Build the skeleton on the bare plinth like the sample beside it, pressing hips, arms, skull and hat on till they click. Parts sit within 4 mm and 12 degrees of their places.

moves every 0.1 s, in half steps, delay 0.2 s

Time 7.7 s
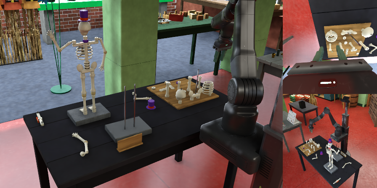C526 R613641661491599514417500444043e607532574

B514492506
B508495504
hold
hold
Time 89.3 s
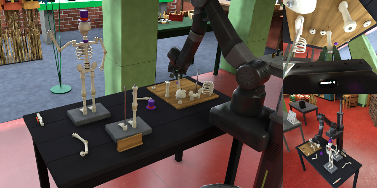C526 R558669661521580556406500535019e570540600

R454440413499492493500
R456440415499494496500
R456440415499494496500
R457440416499492493500
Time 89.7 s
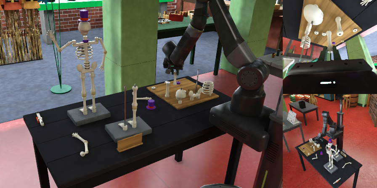C526 R549657644522579557405505530019e569531582

R457440416499492493500
R456440415497494494500
R456442415497496494500
R452444416499498496500
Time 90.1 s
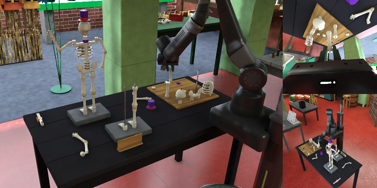C526 R539644626522579557404509525019e572524566

R447446417
R444450417500502500500
R440454419500506503500
R433464423501514507500
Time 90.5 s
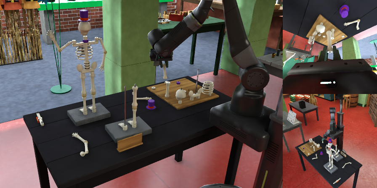C526 R528632607523579557403512523019e575521554

R426472424503520509500
R423478424504520510500
R423478424503518511500
R429476421501510510500
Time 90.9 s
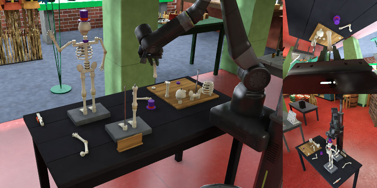C526 R516624592525579556405509529019e571523546

R432476416501502507500
R435474413501494504500
R439472412500490503500
R443472413500486503500
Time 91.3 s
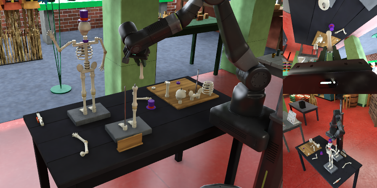C526 R499620575525580555408502539019e563528538

R447474420500486503500
R460490439500490500500
R474506459500494500500
R488510481
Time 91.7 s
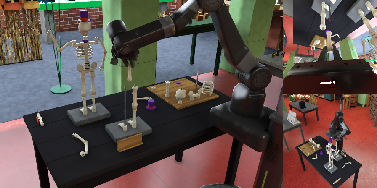C526 R484613554518580557405500531019e559533529

hold
hold
hold
R503498500
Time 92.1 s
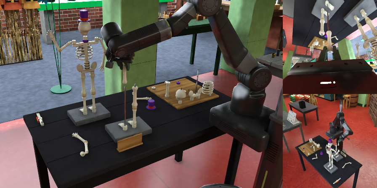C526 R480615548517580558404500528019e556536526

hold
hold
R503498503
hold
R504498501
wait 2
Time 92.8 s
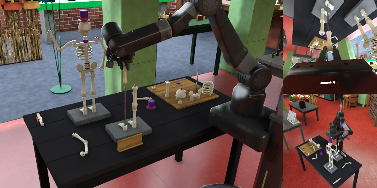C526 R480614549517580558404500528019e556536526

R501510501500498500500
R501520501
R503522500500498500500
R501520499
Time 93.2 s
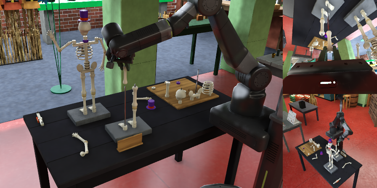C526 R481616549516580558404500527019e556536526

R503524500
R503534500
R501554501
R501572501
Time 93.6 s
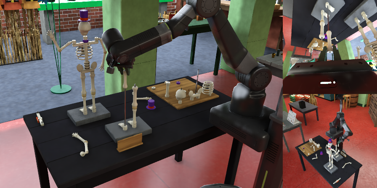C526 R481621549516580558404500527019e555537525

R501580501
R503582500
R503582500
R503582500
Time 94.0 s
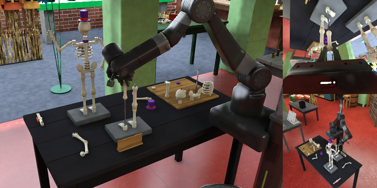C526 R480637549516580558404500527019e550542524

R501582501
R501582501
R501580501
R503576500
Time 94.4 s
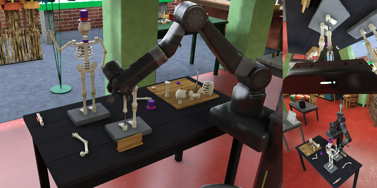C526 R481653549516580558404500527019e543550522

R503564500
R500550500
R501526501
R503508500
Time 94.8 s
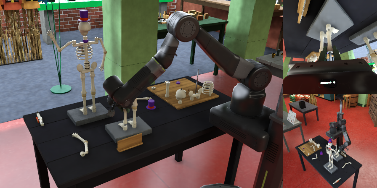C526 R481670549516580558404500527019e537559520

hold
hold
R500498500500500500515
hold
hold
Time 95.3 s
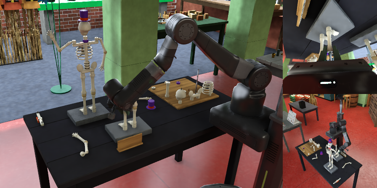C526 R481673549516580558404500527019e536561520

hold
hold
hold
hold
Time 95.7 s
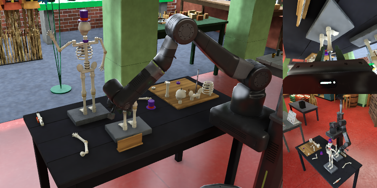C526 R480673548516580558404500527034e536561520

hold
R499472482
R498448460
R516448442506498503500
R545466434514496506500
R567482429518494507500
R580490436520494509500
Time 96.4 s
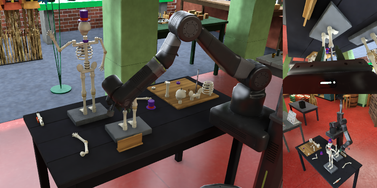C526 R481665541515579559404499526034e540557516

R589496474517496506500
R592496520514498503500
R578498563508500500500
R564502588503502497503
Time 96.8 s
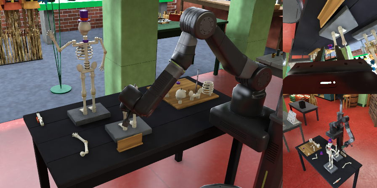C526 R495663529509572569403491522034e549551505

R551504601
R544502605497504497500
R540502607496504496500
R540502607496504496500
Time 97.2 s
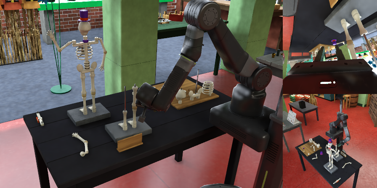C526 R510663543509568573403490522035e552544512

R540502607499504496500
R540502607499502496500
R540502604497502497503
R540502604497504497500
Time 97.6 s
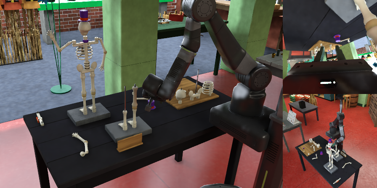C526 R520663569514570571403494525037e551540527

R540502604497504497500
R540502607497502497500
R541502605497502497500
R541502605499504496500
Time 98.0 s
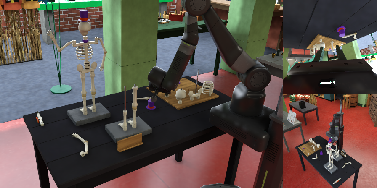C526 R528664591517571568404497527040e550538544

R540502604499504496500
R540502604497504497503
R540500604497504497500
R541500605499502496500
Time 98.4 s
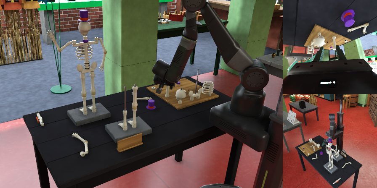C526 R535665611520571567404500529040e552538563

R541502605499502496500
R540502604497504497500
R537502604497504497500
R535504605497504497500
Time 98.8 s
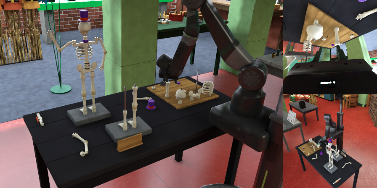C526 R545666637525572564405504532043e558539581

R530508605499506499500
R521512605499508501503
R509520603497510503500
R499526605496514504500
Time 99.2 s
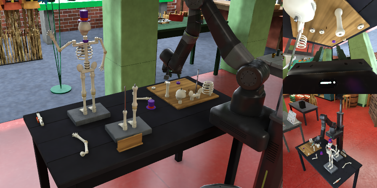C526 R551667657528573562406507535043e563543596

R487532602497516506500
R478536597498518507500
R466538589497520508500
R462540579498520510500
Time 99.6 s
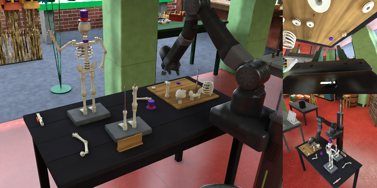C526 R552673682532576556410505544046e564553609

R465534562498516510500
R474524545498512507500
R486510522500508503500
hold
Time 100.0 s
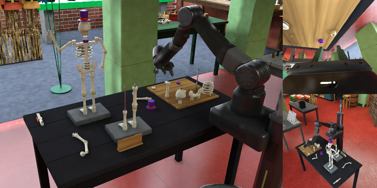C526 R545681700535579550417501556046e559568618

hold
R501498499
R501504499
R501522499
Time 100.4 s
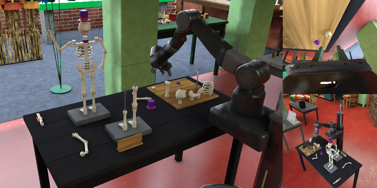C526 R543683703536580549419500559046e558572620

R503542497
R504550499
R501548499
R501542499
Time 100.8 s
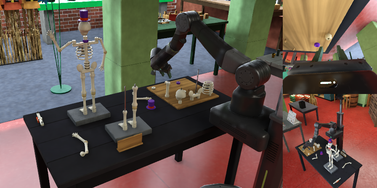C526 R543688703536580549419500559046e557576621

R501534499
R501518499
hold
hold
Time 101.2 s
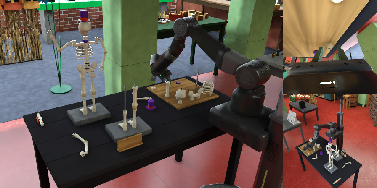C526 R543696703536580549419500559046e556583623

R501498499500500500460
R501498499500500500460
R501498499500500500460
R501498499500500500466
